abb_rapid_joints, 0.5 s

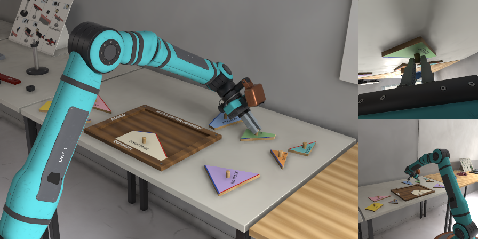R joints -13 26 91 -53 68 108, 906 29 30, 25 -70 -67, 94 33 0, 12. Base. Camera -124 -1105 776, 48 76 -43, 85 -53 1
MoveAbsJ [-13.3,25.9,91.4,-53.3,67.8,107.6], vmax, fine, tool0;
g_MoveTo 12.3;
Set_base [0.0,0.0,0.0];

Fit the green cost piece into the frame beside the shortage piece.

MoveAbsJ [-14.0,21.9,92.8,-53.5,66.2,102.9], vmax, fine, tool0;
g_MoveTo 0.0;
Set_base [-0.1,0.0,0.0];
